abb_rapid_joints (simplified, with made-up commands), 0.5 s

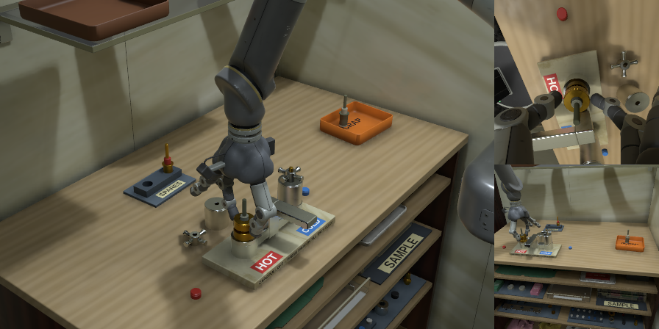R joints -13 53 -8 104 9 29 1, 583 58 99, 0 0 -100, 96 -27 0, 45, tips 0 -35 176, 30 123 159, 0 33 179, -30 124 157. Torso joints 908. Camera -88 923 860, 53 -68 -51, -79 -61 0
MoveAbsJ [-13.2,52.8,-8.5,103.6,9.4,28.8,0.9], v10, fine, tool0;
g_MoveTo 45.3;
Set_thumb [0.0,-35.5,176.2];
Set_index [30.3,122.6,158.9];
Set_middle [0.0,33.1,178.6];
Set_ring [-30.3,124.3,157.4];
Set_torso [908.3];

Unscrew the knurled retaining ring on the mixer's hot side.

MoveAbsJ [-19.5,53.9,-16.4,103.6,22.9,31.1,26.8], v80, fine, tool0;
g_MoveTo 20.0;
Set_thumb [0.0,-21.2,172.5];
Set_index [30.3,121.4,159.9];
Set_middle [0.0,12.6,172.5];
Set_ring [-30.3,119.6,161.2];
